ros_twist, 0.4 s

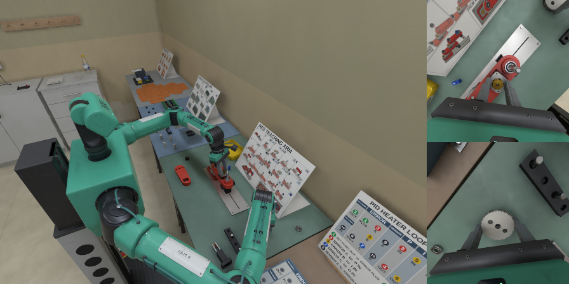R 572 -317 815, 0 0 -100, -82 57 0, 71. L 556 1 920, 10 -18 -98, -87 -50 0, 31. Base. Camera 183 -775 1713, 32 75 -58, 91 -42 -4

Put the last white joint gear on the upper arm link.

right_twist: {linear: {x: -0.002, y: 0.031, z: 0.096}, angular: {x: 0.01, y: 0.01, z: 0.48}}
right_gripper: {position: 0.061}
left_twist: {linear: {x: -0.051, y: 0.051, z: 0.042}, angular: {x: 0.05, y: 0.01, z: -0.11}}
left_gripper: {position: 0.031}
cmd_vel: {linear: {x: 0.000, y: 0.000}, angular: {z: 0.000}}
